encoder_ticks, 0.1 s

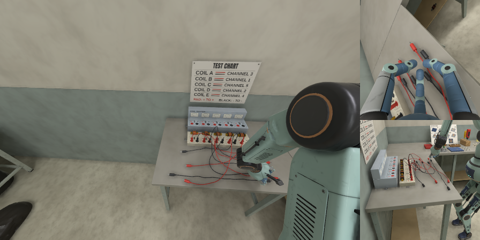R joints 6 25 132 -87 40 -24, 362 -205 67, 11 -67 -74, -12 73 -67, 15, tips 0 -16 147, 14 8 147, -13 8 147. Torso joints 282. Base. Camera 56 215 691, 75 5 -66, 6 -100 0
2116,2329,3551,1061,2503,1773,15,0,-16,147,14,8,147,-13,8,147,282,0,0,2048

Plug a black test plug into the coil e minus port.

2126,2367,3551,1001,2497,1833,15,0,-15,147,13,8,147,-13,8,147,282,0,0,2048
